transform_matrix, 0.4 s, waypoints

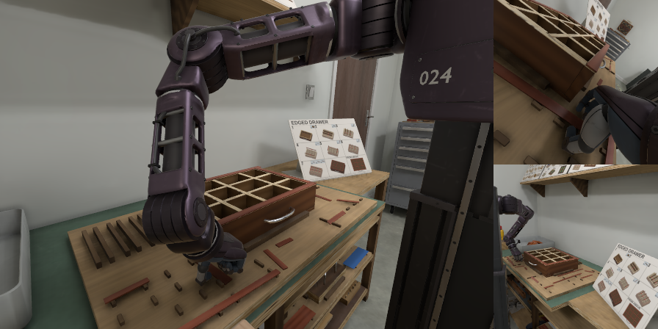R 354 -207 19, 7 -16 -98, -91 -41 0, 18, tips 14 18 90, 14 60 92, 5 37 62, -8 33 56, -17 33 50. Base. Camera 449 142 322, -39 -89 -25, -92 40 0
matrix: 0.401 -0.913 0.072 0.354 -0.899 -0.408 -0.160 -0.207 0.176 0.000 -0.984 0.019; gripper: 0.018; thumb: 0.014 0.018 0.090; index: 0.014 0.060 0.092; middle: 0.005 0.037 0.062; ring: -0.008 0.033 0.056; little: -0.017 0.033 0.050
base: 0.000 0.000 0.000

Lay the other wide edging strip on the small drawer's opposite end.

matrix: 0.393 -0.916 0.073 0.354 -0.903 -0.400 -0.159 -0.207 0.175 -0.003 -0.985 0.016; gripper: 0.013; thumb: 0.014 0.023 0.090; index: 0.014 0.055 0.092; ring: -0.008 0.034 0.055
